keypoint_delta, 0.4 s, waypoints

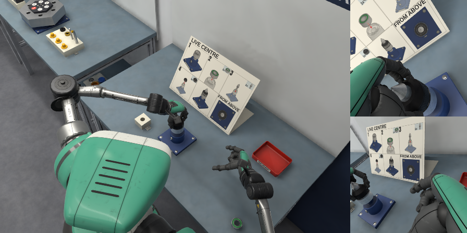R 172 969 572, -69 57 44, 54 1 84, 62, tips 15 -6 124, 15 99 125, 6 44 75, -10 40 66, -21 39 59. L 5 1036 789, 0 100 0, -70 0 -71, 50, tips 15 -15 125, 25 -79 125, 6 -79 125, -10 -43 56, -22 -42 51. Base. Camera 1170, 0 78 62, 100 0 0

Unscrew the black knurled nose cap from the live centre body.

R500500501498500495503501503t500500500i500500500m500500500r500500500l500500500 L501498501558501497443500505t502464490i498520496m500517495r500500500l501501501
